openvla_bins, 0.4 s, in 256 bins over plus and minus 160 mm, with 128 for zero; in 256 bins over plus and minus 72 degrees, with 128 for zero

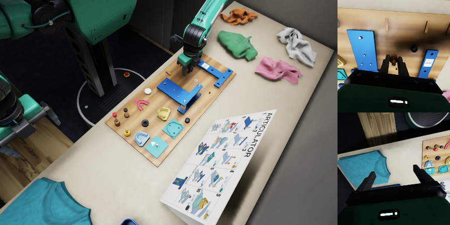R -351 63 541, -7 49 87, 63 -65 42, 110. L 85 -194 967, -7 49 87, 72 -58 38, 23. Base. Camera 1612, 7 -49 -87

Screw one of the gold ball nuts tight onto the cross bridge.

128 128 128 128 128 128 255 159 156 71 129 116 107 2 128 128 128
